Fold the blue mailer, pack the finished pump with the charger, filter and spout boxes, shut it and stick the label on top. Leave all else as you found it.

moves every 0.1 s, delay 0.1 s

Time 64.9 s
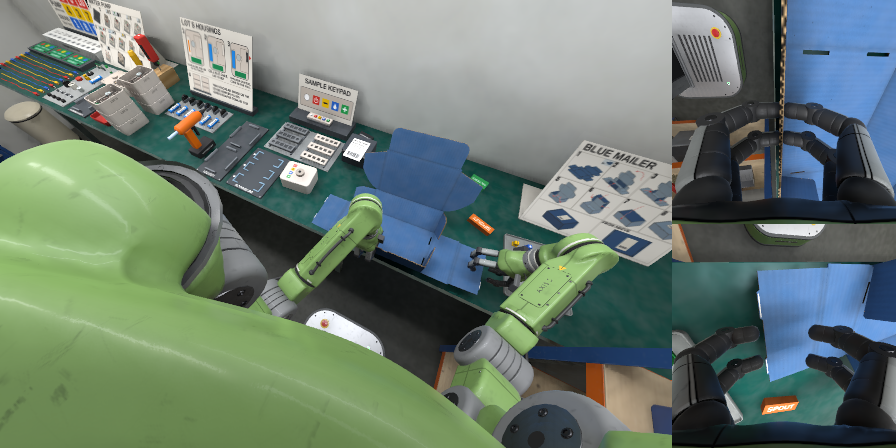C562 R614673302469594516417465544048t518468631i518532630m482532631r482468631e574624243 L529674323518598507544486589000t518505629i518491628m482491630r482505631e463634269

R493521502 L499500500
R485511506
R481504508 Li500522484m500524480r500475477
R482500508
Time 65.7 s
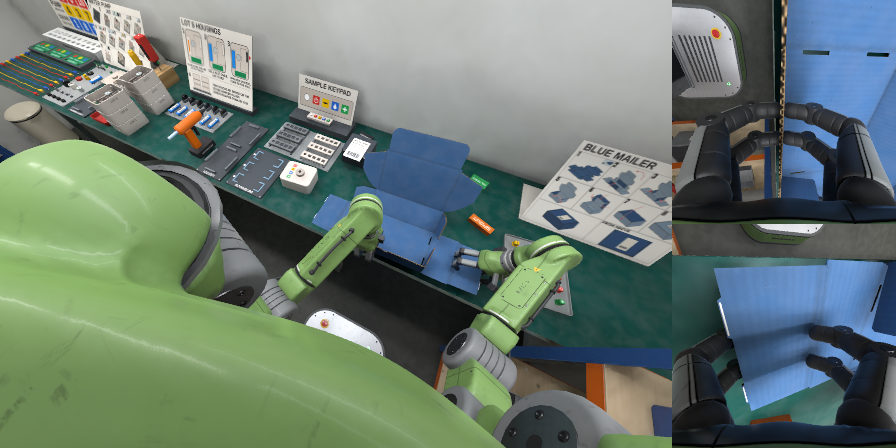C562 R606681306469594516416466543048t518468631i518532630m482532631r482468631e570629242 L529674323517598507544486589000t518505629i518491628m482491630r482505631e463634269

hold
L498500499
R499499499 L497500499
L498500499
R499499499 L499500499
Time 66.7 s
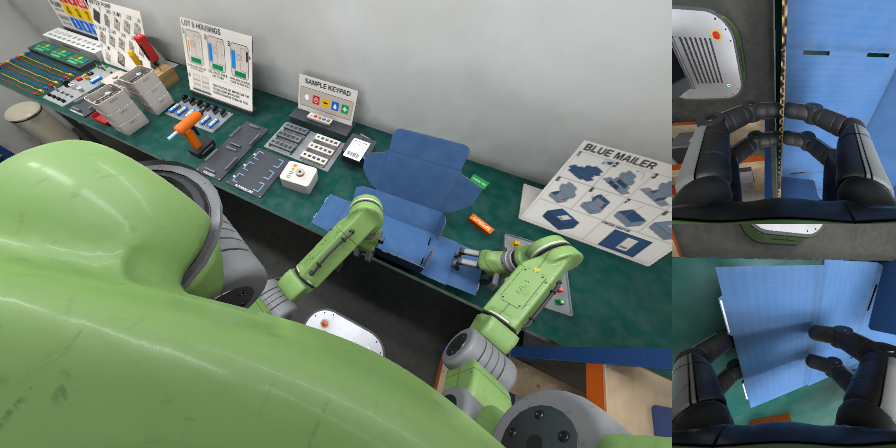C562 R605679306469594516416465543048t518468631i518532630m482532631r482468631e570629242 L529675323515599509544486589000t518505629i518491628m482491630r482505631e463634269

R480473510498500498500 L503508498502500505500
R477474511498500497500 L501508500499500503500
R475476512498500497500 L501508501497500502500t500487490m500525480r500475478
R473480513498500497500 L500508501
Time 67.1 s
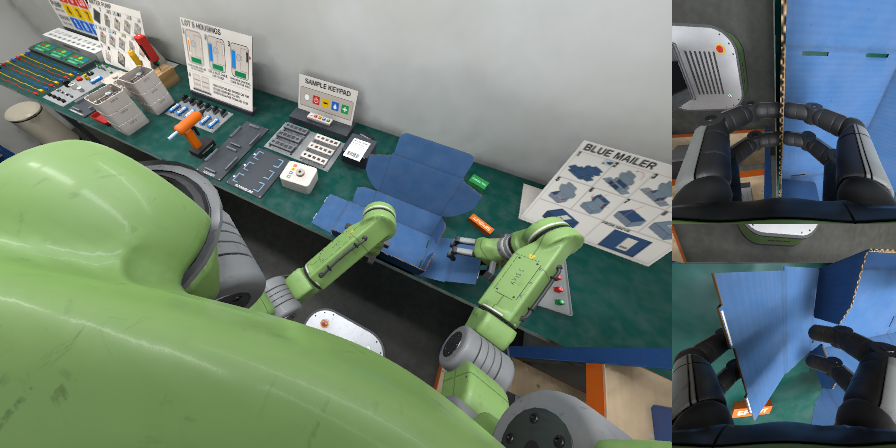C562 R597667310473595514415470543048t518468631i518532630m482532631r482468631e567626243 L530678323506599512545487588000t518505629i518491628m482491629r482505630e466634271

R472483515498500497500 L500508500t500486489m500524483r500475479
R471487516498500497500t500500499
R471490516498500497500e492494507 L500508500499500501500
R473493515499500498500r500501499e492495507
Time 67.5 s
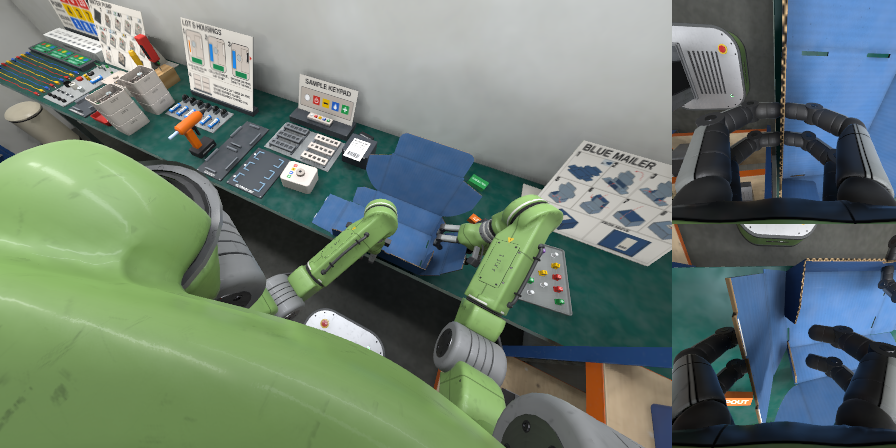C562 R585659317479597511414476544048t518468631i518532630m482532631r482468631e563624246 L531678323506599510545488588000t518505629i518491628m482491629r482505630e467634272

R477497512499500499500e493496505 Le500502500
R487499507e496498504
R496499503500500500500e499500502
R500500501e500500501
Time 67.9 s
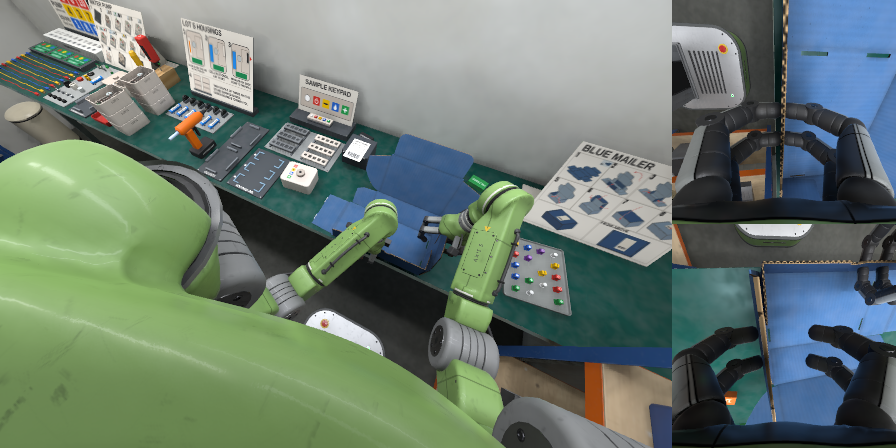C562 R576658321481598510413479545049t518468630i518532630m482532631r482468630e561622248 L531679323505599510545489589000t518505629i518491628m482491629r482505630e468634273

Re500500500
hold
Rt500501501r500500501
R502499499t500503501i500497501m500498500
R514495494500499500500t500504501i500491501m500492500
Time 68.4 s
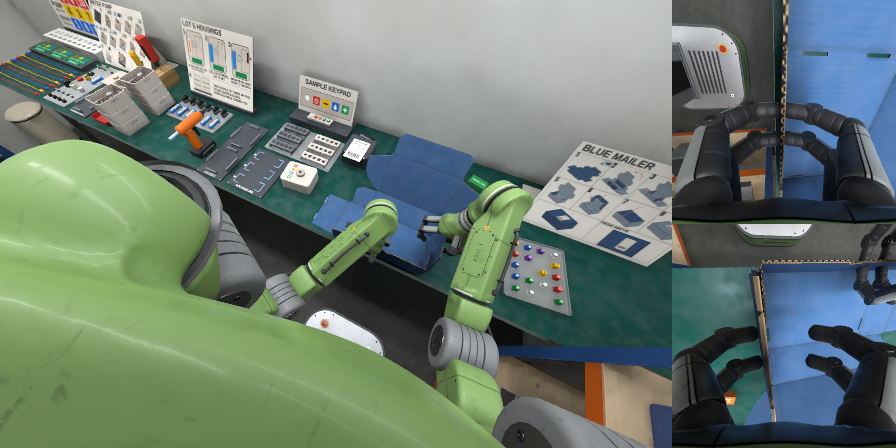C562 R576658322481598510413479545048t518468630i518532630m482532631r482468630e561622248 L531678324505599510545489589000t518505629i518491628m482491629r482505630e468634273

R524488487500499499500t500499500i500488500m500489500
R517473483502498496500t500501499i500496498m500495498r500506498
R504463483504495494500t500509496i500489493m500488493r500517493
R493471486504486493500t500519492i500479487m500479487r500528486e490481483 Le499503499
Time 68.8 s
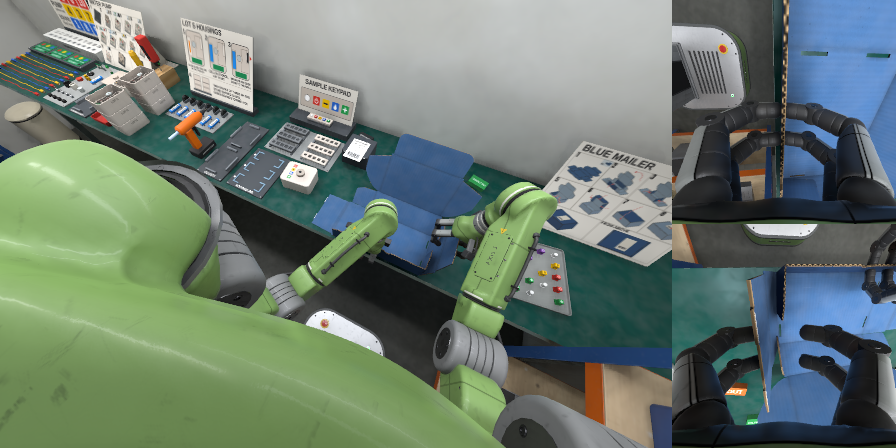C562 R582652316483598511412480543038t518469631i518523631m482523631r482469631e561618245 L531678323505599510545489589000t518505629i518491628m482491629r482505630e467634272

R486488490504477493500t500520491i500476486m500476486r500528485e489489483 Le499504499
R484501493504472493500t500515495i500482492m500482492r500519492
R485508495504471493500t500491506i500514510m500514510r500488511
R485511496503470493500t500490507i500515512m500511509r500490510
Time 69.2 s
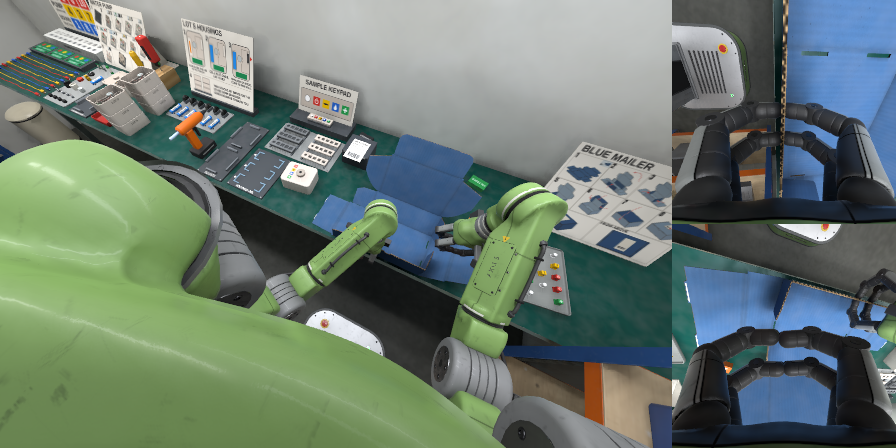C562 R578645312490598515402488513000t518489623i518503618m482506621r482493620e557615238 L531679324506599510545489589000t518505629i518491628m482491629r482505630e468635273

R485512496503470494500t500492506i500516510m500513508r500487509
R485511496503471494500r500493503
R485511496504471494500
R485511496504471494500
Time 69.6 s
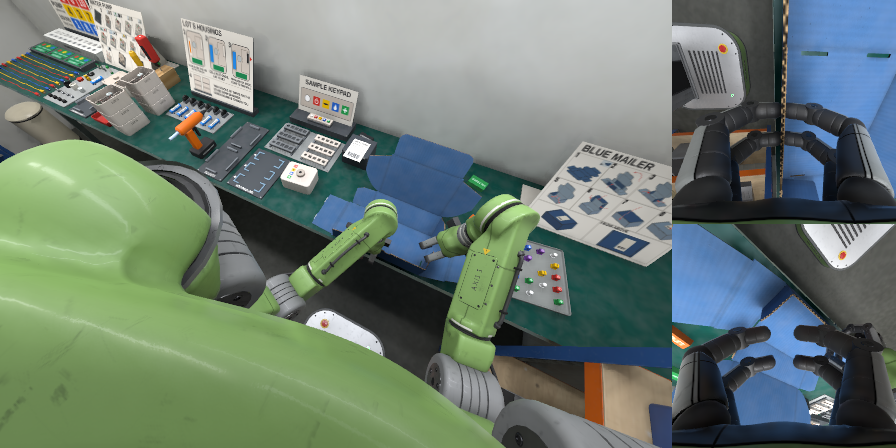C562 R571650310493598516405499468023t518480631i518518631m482518630r482481631e553617232 L531679324506599510545489589000t518505629i518491628m482491629r482505630e468635273

R485511496503471494500i500501500m500501500
R485510497503471494500
R485510496504471494500
R487510496504474494500
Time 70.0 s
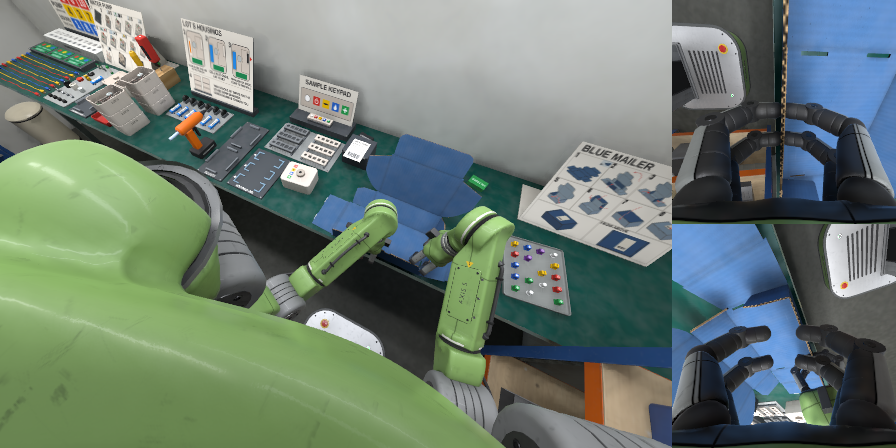C562 R565654308495598519429510430024t518480631i518520631m482520631r482480631e551619226 L531679324505599510545489589000t518505629i518491628m482491629r482505630e468635273

R490509497503478495500
R494505499501487498500
hold
hold
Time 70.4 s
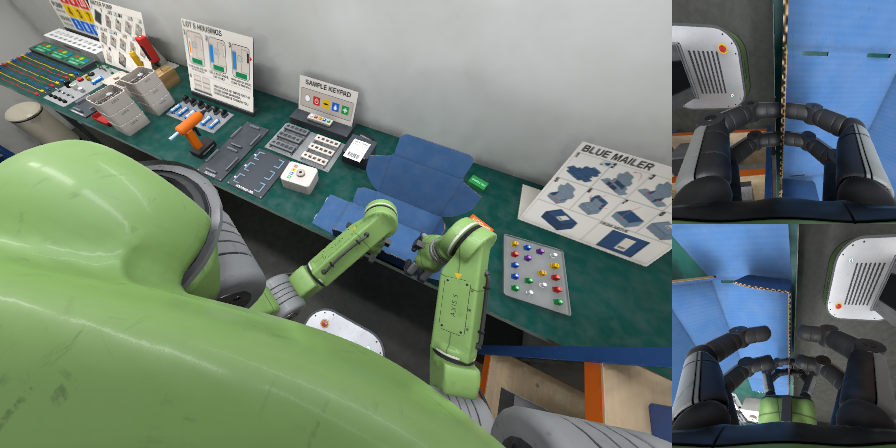C562 R560658307496598521456517412024t518480631i518520631m482520631r482480631e550620222 L531679324506599510545489589000t518505629i518491628m482491629r482505630e468635273

hold
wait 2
R502501501
hold
R501501501
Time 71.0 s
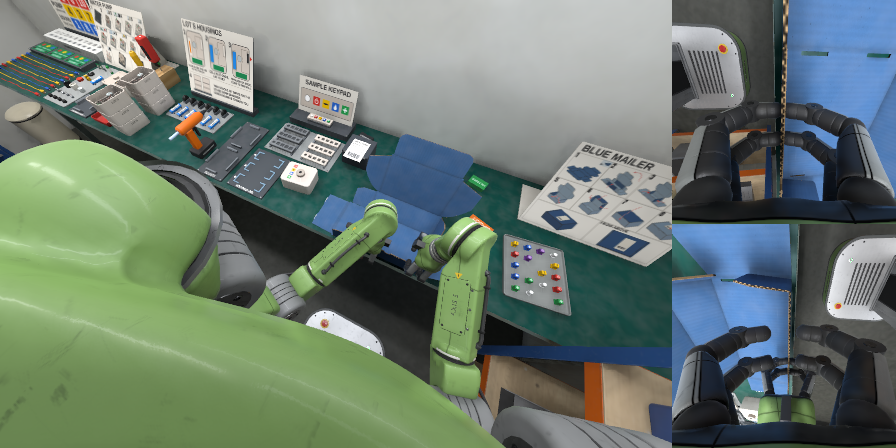C562 R560658307495598521456517412024t518480631i518520631m482520631r482480631e550620222 L531679324506599510545489589000t518505629i518491628m482491629r482505630e468635273

hold
hold
R498515501499500501500t500503500i500497500m500497500r500503500
R496531501498501501500t500505500i500495500m500495500r500505500
R498536501498501501500t500505500i500495500m500495500r500505500
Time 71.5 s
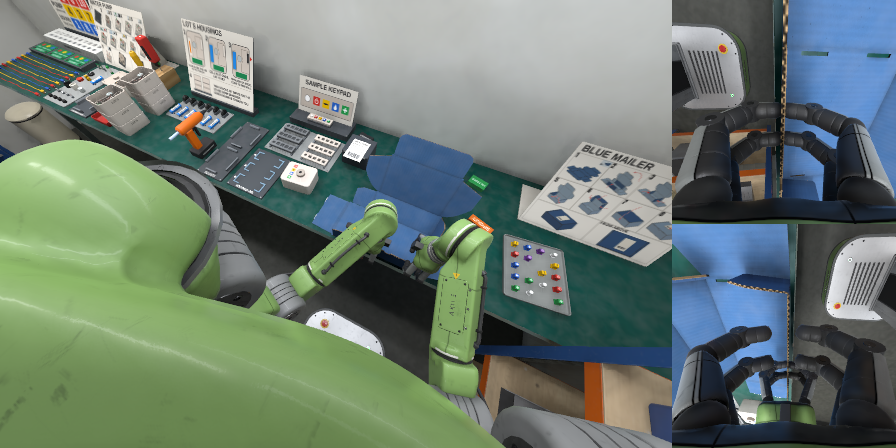C562 R559662307494598520455516412021t518481631i518519631m482519631r482481631e550621222 L531679324506599510545489589000t518505629i518491628m482491629r482505630e468635273

R500534502t500501499i500497499m500497499r500503499
R501530502t500506496i500489494m500489494r500511494
R501524502t500499500i500499500m500499500r500501500
R501514501500500500500t500504498i500492497m500493497r500507497
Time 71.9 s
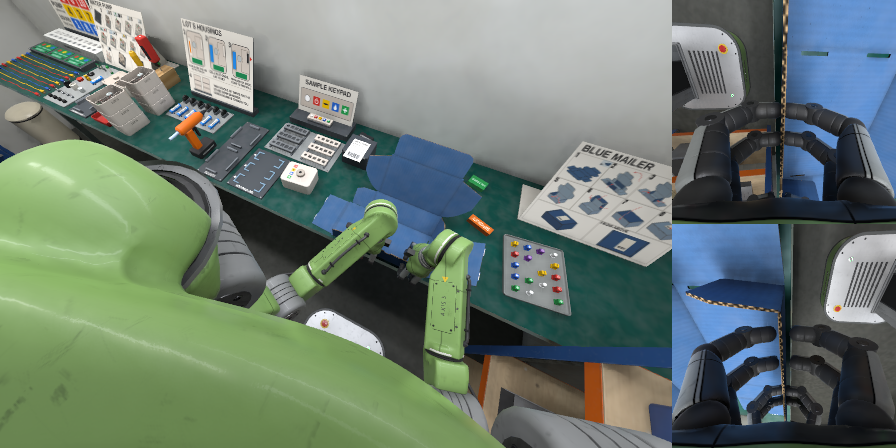C562 R559676307494598518455514412008t518487629i518511628m482511628r482489628e550626221 L531679323506599510545489589000t518505629i518491628m482491629r482505630e468635273

Rt500499502i500504503m500504503r500496503
Rr500497502
Rr500496503
Rt500502501i500498501m500498501r500502501
